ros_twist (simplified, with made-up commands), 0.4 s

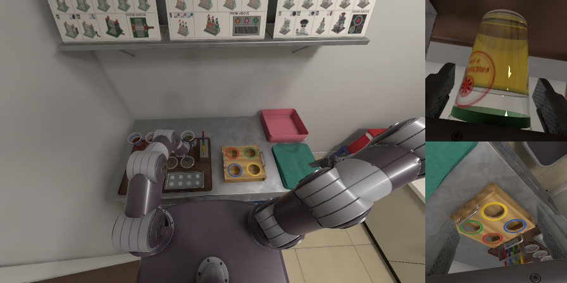R 262 -471 307, 19 31 -93, -85 53 1, 94. L 638 149 86, 79 -6 -62, 8 100 0, 94. Base. Camera 16 -5 928, 59 -2 -81, -4 -100 0

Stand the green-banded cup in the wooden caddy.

right_twist: {linear: {x: 0.000, y: 0.000, z: 0.000}, angular: {x: 0.00, y: 0.00, z: 0.00}}
right_gripper: {position: 0.094}
left_twist: {linear: {x: 0.000, y: 0.000, z: 0.000}, angular: {x: 0.00, y: -0.02, z: 0.00}}
left_gripper: {position: 0.073}
cmd_vel: {linear: {x: 0.000, y: 0.000}, angular: {z: 0.000}}
